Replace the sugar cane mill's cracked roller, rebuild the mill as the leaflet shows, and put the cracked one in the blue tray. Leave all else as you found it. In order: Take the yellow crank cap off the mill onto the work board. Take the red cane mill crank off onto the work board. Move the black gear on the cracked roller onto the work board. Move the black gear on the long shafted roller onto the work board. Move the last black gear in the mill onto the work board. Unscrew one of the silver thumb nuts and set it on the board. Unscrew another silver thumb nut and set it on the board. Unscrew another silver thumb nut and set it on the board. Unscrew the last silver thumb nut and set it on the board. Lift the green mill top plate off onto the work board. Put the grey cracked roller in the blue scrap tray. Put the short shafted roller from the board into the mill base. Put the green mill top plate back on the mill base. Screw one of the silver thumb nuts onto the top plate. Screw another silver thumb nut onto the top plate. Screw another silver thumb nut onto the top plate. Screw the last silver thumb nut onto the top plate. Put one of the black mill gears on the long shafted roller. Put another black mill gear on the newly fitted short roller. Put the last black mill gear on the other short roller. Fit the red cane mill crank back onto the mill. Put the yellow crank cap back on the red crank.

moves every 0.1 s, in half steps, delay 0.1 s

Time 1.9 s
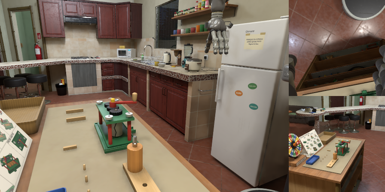C515 R599505530500600500510500401152t500408676i530590678m500590678r470590678e678401481

hold
R500506500
R500520500e500518500
R500534500e500536500
R500540500e501544499
R500536500e500540497
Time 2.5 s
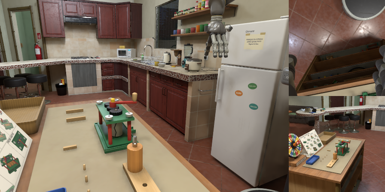C515 R599510530500600500510500401152t500408676i530590678m500590678r470590678e678405482

R500524500e500526497
hold
hold
hold
hold
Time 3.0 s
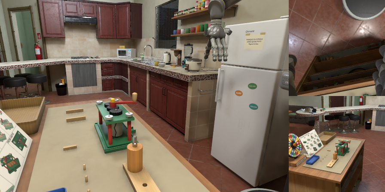C515 R599514530500600500510500401152t500408676i530590678m500590678r470590678e678410481

hold
B500500497
B500500485
B500500468
R503500503 B500500453
B500500442
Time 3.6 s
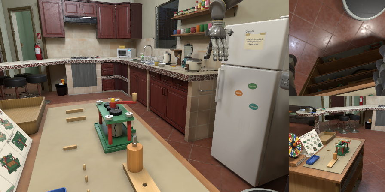C515 R604514536500600500504500400152t500408676i530590678m500590678r470590678e679410483

B500500435
B500500433
B500500437
B500500446
B500500459
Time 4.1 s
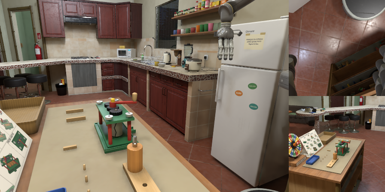C515 R626514558500600500480500402152t500408676i530590678m500590678r470590678e686410488

B500500475
B501500491
R497500497 B506500500
B514500502
R496500501 B523500501
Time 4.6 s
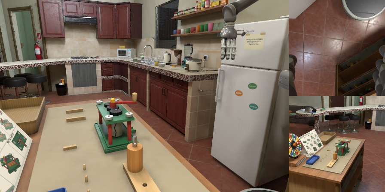C515 R631514563500600500474500403152t500408676i530590678m500590678r470590678e688410489

B532500500
B540500500
B546500500
B552500501
B558500501
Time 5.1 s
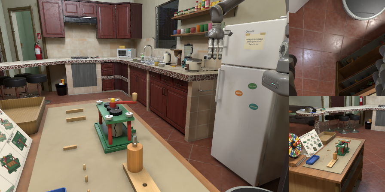C515 R611514568500600500474500403152t500408676i530590678m500590678r470590678e670410494

B563500500
B566500500
B568500500
B569500500
B569500500
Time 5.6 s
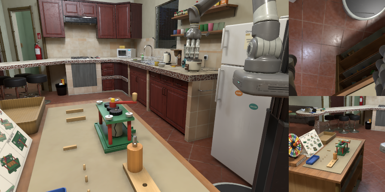C515 R576514577500600500474500403152t500408676i530590678m500590678r470590678e636410503

B567500501
B565500501
B562500500
B557500500
B551500500
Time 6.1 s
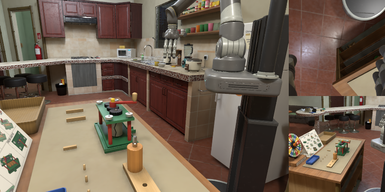C515 R541514587500600500474500403152t500408676i530590678m500590678r470590678e601410513

B544500500
B537500500
B528500501
B520500500
B512500500
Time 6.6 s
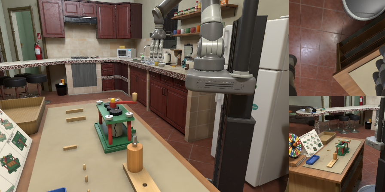C515 R521514592500600500474500403152t500408676i530590678m500590678r470590678e579410518

B504500502
B500500511
B499500524
R497500497 B500500539
B500500551
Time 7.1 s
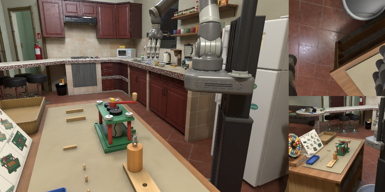C515 R515514589500600500479500402152t500408676i530590678m500590678r470590678e575410519

B500500561
B500500567
B500500571
R499500499 B500500573
B500500572
